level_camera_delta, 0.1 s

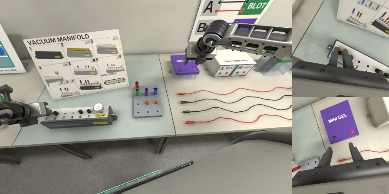R 227 373 482, 2 89 46, 100 0 -4, 50. L -423 442 238, -16 87 47, 94 0 33, 15. Base. Head -18 54. Camera 538, 0 81 59, 100 0 0

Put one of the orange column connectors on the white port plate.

R500500500 L500497500500500500486 B500500500
